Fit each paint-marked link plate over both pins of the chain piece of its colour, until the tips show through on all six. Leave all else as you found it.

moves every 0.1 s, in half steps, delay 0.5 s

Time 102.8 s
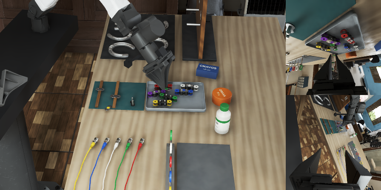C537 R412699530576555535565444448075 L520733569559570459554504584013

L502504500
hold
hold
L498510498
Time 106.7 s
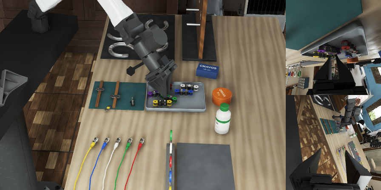C537 R412699530576555535565444448075 L520740568558570458556504583014

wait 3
L499504496506494499500
L504502491509488496500
L515502491508486497500
L521500492500488500500
L525500490496488503500
L523500484496486503500
L528500485496486503500
L530502488496484503500
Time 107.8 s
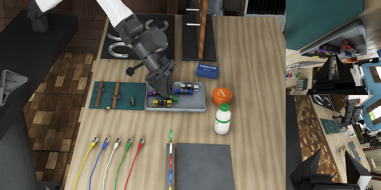C537 R412699530576555535565444448075 L521740567560570462553501585014

L522502486498488500500
L521502494498488500500
L516502497
L509502492498496500500
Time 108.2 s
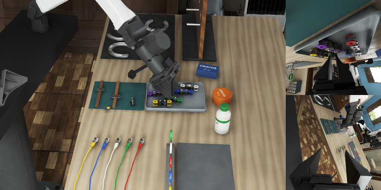C537 R413699530576555535565444448075 L525740565563571467545502589014

L503502495500498500500
hold
hold
hold
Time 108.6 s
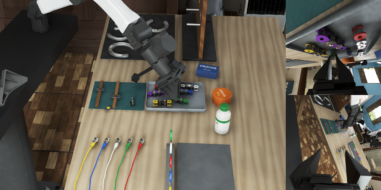C537 R412699530576555536565444448075 L530740564565571471537504593014

hold
L502504500500498500510
L502504500500498500507
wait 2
L498492500502502500500
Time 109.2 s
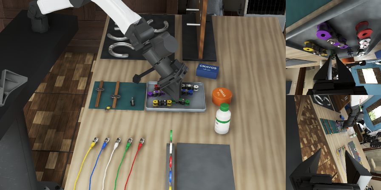C537 R412699530576555536565444448075 L531740563565571472536504593014

L494472499502504500500
L484452501500512500500
L471434495498526498500
L457432489498536498500
